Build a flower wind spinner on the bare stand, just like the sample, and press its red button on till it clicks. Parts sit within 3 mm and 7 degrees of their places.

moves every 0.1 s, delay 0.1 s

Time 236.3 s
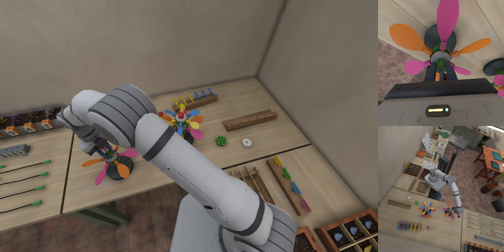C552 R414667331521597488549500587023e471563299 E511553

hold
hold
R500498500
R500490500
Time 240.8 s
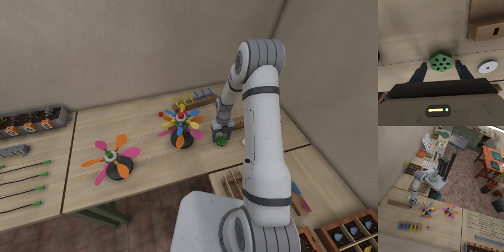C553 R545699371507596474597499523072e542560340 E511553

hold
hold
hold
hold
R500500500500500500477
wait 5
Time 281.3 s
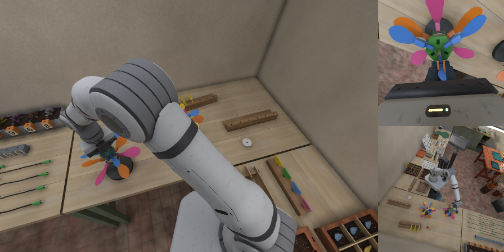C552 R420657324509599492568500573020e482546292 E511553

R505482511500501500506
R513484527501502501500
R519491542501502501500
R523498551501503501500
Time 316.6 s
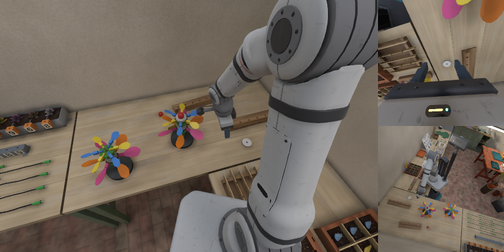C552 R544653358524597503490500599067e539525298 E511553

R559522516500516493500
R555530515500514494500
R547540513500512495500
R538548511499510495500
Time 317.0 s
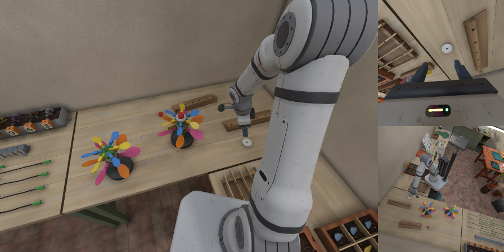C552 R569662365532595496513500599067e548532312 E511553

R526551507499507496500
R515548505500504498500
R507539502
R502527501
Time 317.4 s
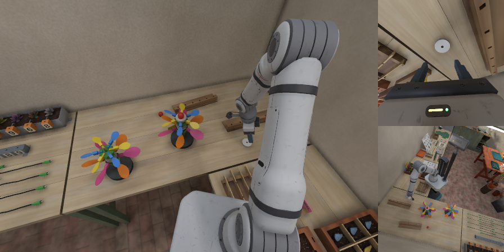C553 R581683368536593491524500597067e554547329 E511553

R500515500
R500506499
R500501500500501500500
hold
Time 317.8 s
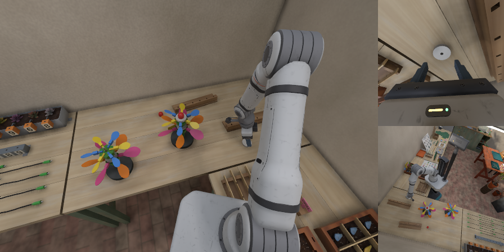C553 R582691368536593491524500597067e555552334 E511553

R500500500500500500500
hold
hold
hold
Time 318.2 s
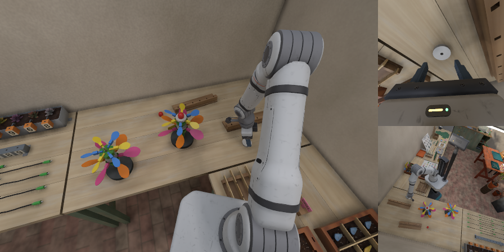C552 R582691369536593491525500597067e555553334 E511553

R500511501
R501522502
R501525502
R500520501
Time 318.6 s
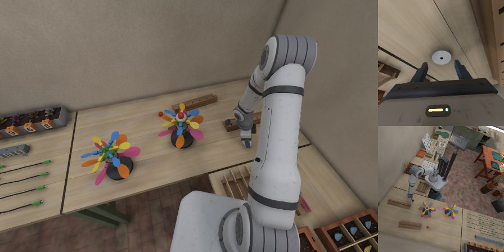C553 R582697369536593491525500597067e556556337 E511553

R500510499
hold
R500500500
hold
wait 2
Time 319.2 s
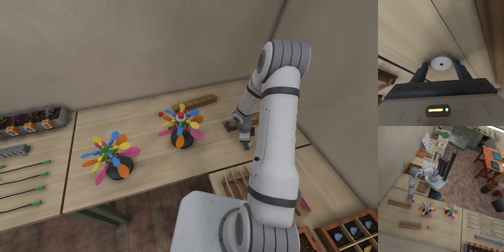C553 R582701369536593491525500597067e556560340 E511553

R500500500500500500477
hold
hold
hold
hold
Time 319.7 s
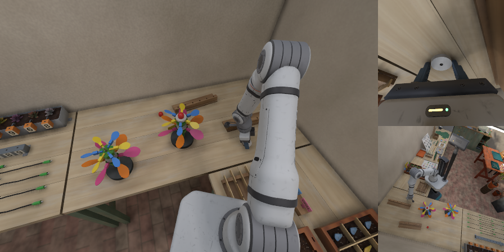C553 R582701369536593491525500597051e556561340 E511553

hold
R499493500500500500492
R496481501
R491466502
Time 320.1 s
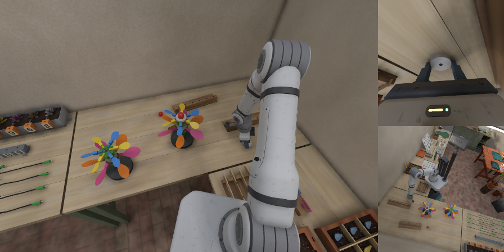C553 R582700369536593491525500597050e556560339 E511553

R484453504
R478446506
R474444505
R470446503500501500500
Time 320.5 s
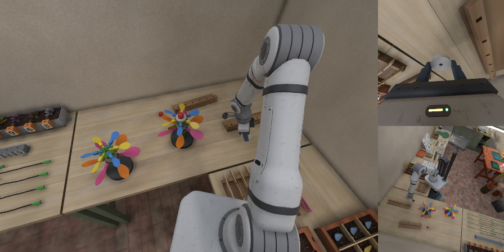C552 R576681371536593491525499597050e551547330 E511553

R465449502500502500500
R459454500499502500500
R453460497499503500500
R448467494500504500500
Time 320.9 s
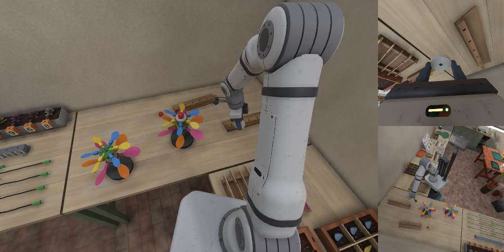C552 R560659371536593491527499596050e542535316 E511553

R445474492500504500500
R442481490499505500500
R440488488499505500500
R439493487500505500500
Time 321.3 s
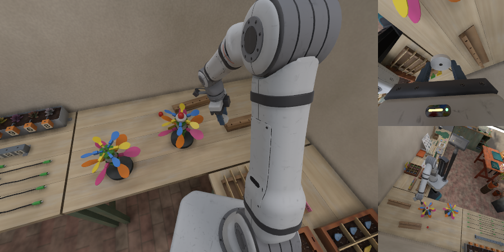C552 R537647368536593488533499595050e532530308 E511553

R439496486500506500500
R439497486500506501500
R439498486500506501500
R439497486500506500500
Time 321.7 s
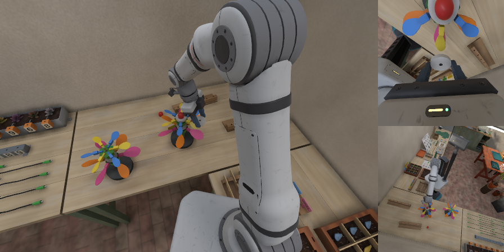C552 R510644361535593486540499592050e521531305 E511553

R439497486500506500500
R439498487500506500500
R439498487500506501500
R438498486499506501500
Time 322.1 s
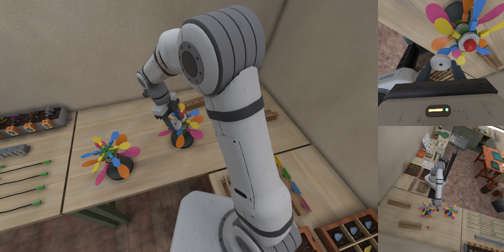C552 R484642355534593483548499588050e509535304 E511553

R438498486499506500500
R438498487500505500500
R439498487500505500500
R439497486500506500500
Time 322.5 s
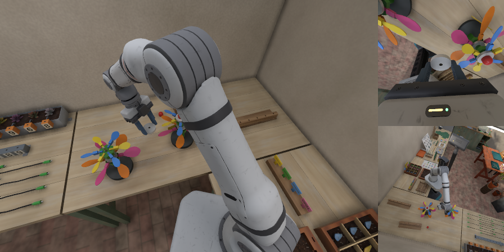C553 R457641348532592480554500584050e496541304 E511553

R439498486500506501500
R439500487500506501500
R440501487500506500500
R444504488500505500500
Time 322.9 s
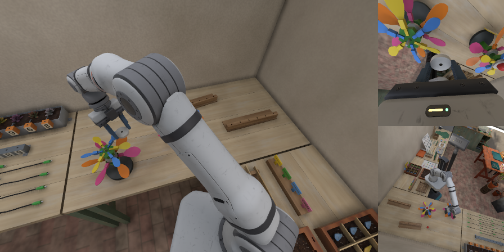C552 R431640341530593477561500579050e482552303 E511553

R453507490500504501500
R466509492500503501500
R480511496500502500500
R491510499
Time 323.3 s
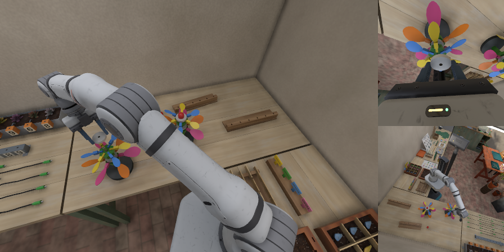C552 R410642336529593475566500575050e470567303 E511553

R497505500
hold
hold
hold
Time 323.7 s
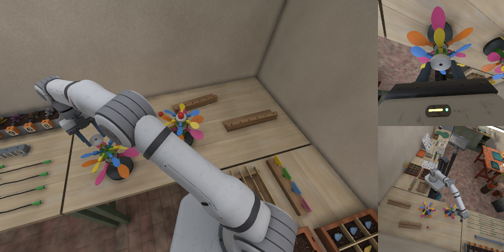C552 R408644336529593475567500575050e468570303 E511553

hold
R509501493501500501500
R516504486502500502500
R517505485
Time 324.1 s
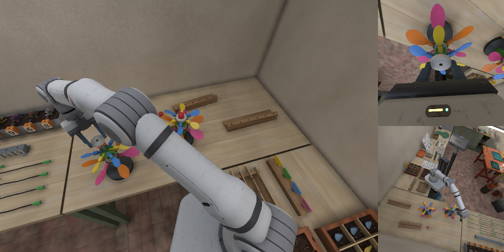C553 R410645334528593476567500575050e470568302 E511553

R512506489501500501500
R506508495
R503507498
R501507500
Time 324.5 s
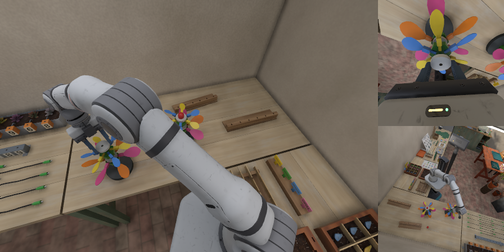C552 R414648330526594477567500575050e473560299 E511553

R500508500
R500510500
R501510500
R501509500
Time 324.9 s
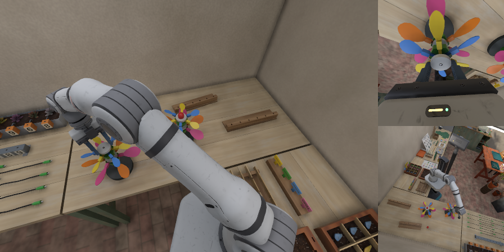C552 R414652330526594477567500575050e473561300 E511553

R501508500
R501505500
hold
hold
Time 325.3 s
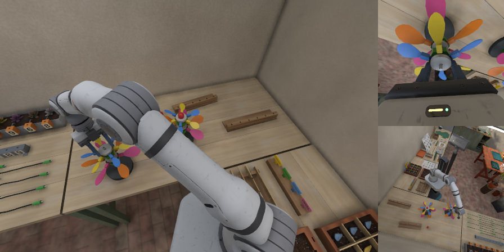C552 R414654330526594477567500575050e472562300 E511553

R501500500500500500510
R501500500500500500508
hold
R500500500
R499495501
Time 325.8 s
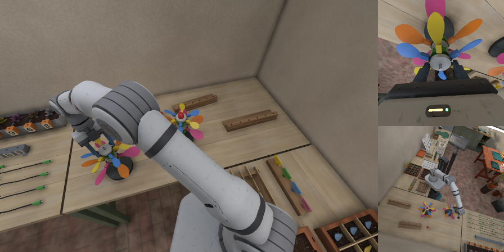C552 R414655330526594477567500575058e472562300 E511553

R498486502
R501479513501501501488
R507479530502501502500
R514487545503500503500
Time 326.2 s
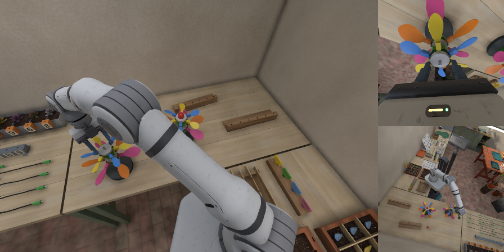C552 R414649333526594478567500574049e473561301 E511553

R520498553504500504500
R525506555504501505500
R527510554504501505500
R528513554505501504500
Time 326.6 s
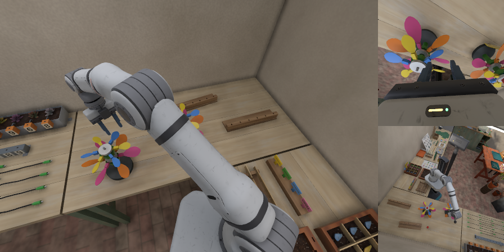C552 R422647354520596482568500574046e479561310 E511553

R528514554505501504500
R528515553505501505500
R528515553505500505500
R527516553505500505500
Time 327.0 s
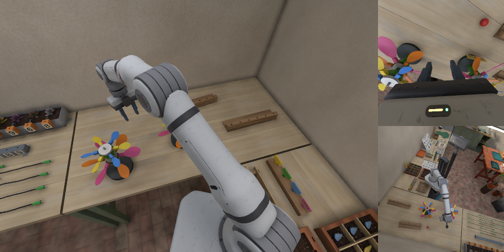C552 R434653377513598488569500573046e486565320 E511553

R527519552505501504500
R526523550505501504500
R525528548505501504500
R523535543504501504500
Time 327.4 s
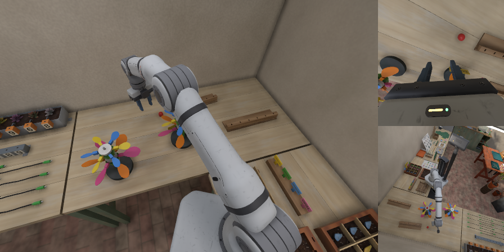C553 R445662400506600494569500572046e492574331 E511553

R519542537504500503500
R514544528503500502500
R509542517502500502500
R504534508
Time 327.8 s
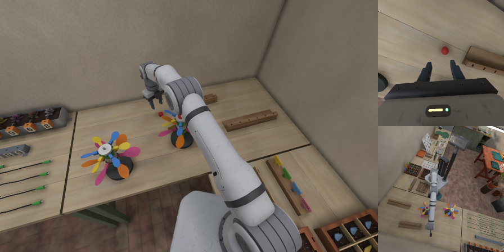C553 R454679417502600499570500572046e496590341 E511553

R501524502
R500513500
R500505499
R500501499
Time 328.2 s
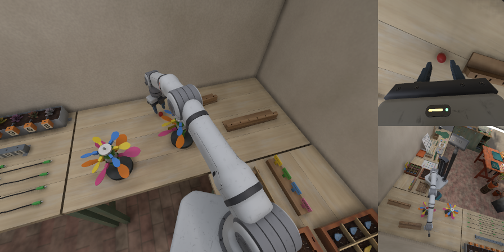C553 R455690419500600500570500572046e497598343 E511553

hold
hold
hold
R500507500
R500515501
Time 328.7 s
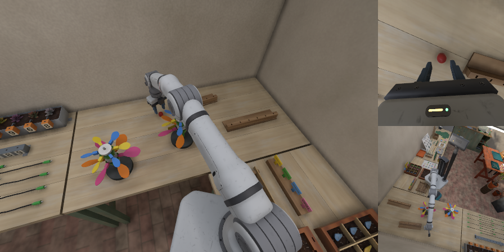C552 R455690419500600500570500572046e497598343 E511553

R500520501
R500518501
R500516499
R499513500
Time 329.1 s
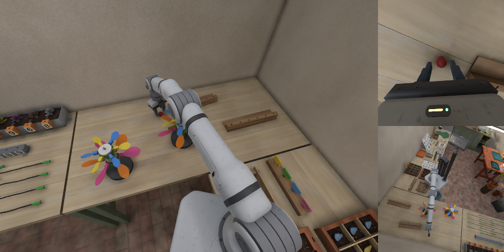C553 R455698419500600500570500572046e496604344 E511553

R500508500
hold
hold
R500500499500500500477
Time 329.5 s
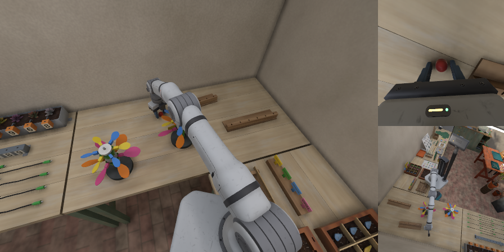C552 R455701419500600500570500572046e496607344 E511553

hold
hold
hold
hold
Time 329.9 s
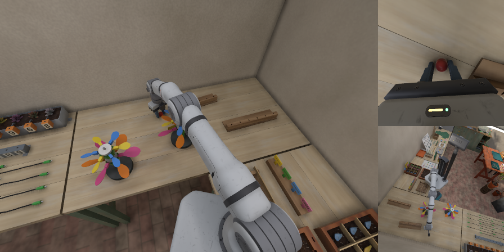C552 R455701419500600500570500572032e496606344 E511553

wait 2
R500500500500500500492
R500493500
R499480500
R498464498
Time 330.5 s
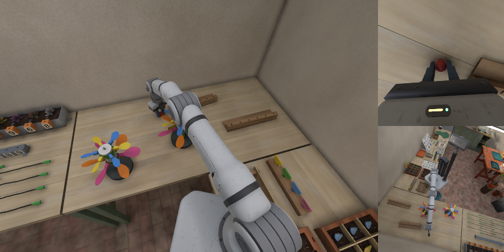C553 R455699419500600500570500572028e496606344 E511553

R496452493
R493445486500499500500
R488445477500498500500
R483450468500497500500
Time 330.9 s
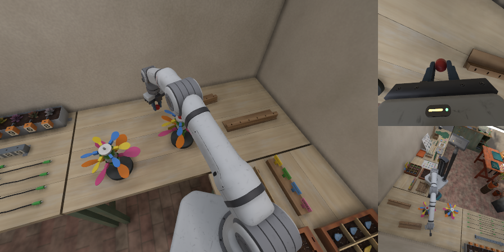C553 R452679415500600500569500572028e496589341 E511553

R479457461500497499500
R476465456499496499500
R474472451499495500500
R473479449499496500500
